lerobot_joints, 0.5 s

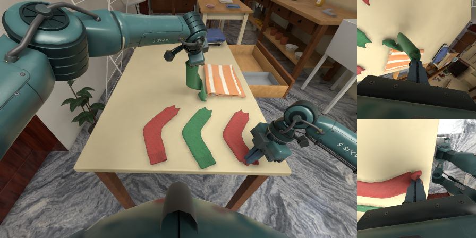R joints 29 56 -37 113 -102 88 -58, 382 -236 168, -5 32 -95, -99 -15 0, 3. L joints 104 -5 -113 50 -101 49 -14, 700 -62 364, 70 -13 -70, 71 20 68, 3. Torso joints 378. Base. Head 0 46. Camera 109 0 638, 70 0 -72, 0 -100 0
{"right_j1.pos": 28.6, "right_j2.pos": 56.2, "right_j3.pos": -36.9, "right_j4.pos": 112.9, "right_j5.pos": -102.1, "right_j6.pos": 88.2, "right_j7.pos": -58.1, "right_grip.pos": 3, "left_j1.pos": 103.6, "left_j2.pos": -5.0, "left_j3.pos": -113.2, "left_j4.pos": 50.5, "left_j5.pos": -101.3, "left_j6.pos": 49.0, "left_j7.pos": -13.8, "left_grip.pos": 2, "t1.pos": 377.8, "forward.pos": 0.0, "left.pos": 0.0, "turn_left.pos": 0.0, "pan.pos": 0.1, "tilt.pos": 45.8}

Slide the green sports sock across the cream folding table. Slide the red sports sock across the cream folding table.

{"right_j1.pos": 28.5, "right_j2.pos": 56.1, "right_j3.pos": -37.0, "right_j4.pos": 112.8, "right_j5.pos": -102.2, "right_j6.pos": 88.1, "right_j7.pos": -58.2, "right_grip.pos": 1, "left_j1.pos": 104.7, "left_j2.pos": 1.6, "left_j3.pos": -113.7, "left_j4.pos": 60.5, "left_j5.pos": -101.7, "left_j6.pos": 49.1, "left_j7.pos": -10.7, "left_grip.pos": 0, "t1.pos": 377.6, "forward.pos": 0.1, "left.pos": 0.0, "turn_left.pos": 0.0, "pan.pos": 0.2, "tilt.pos": 45.8}
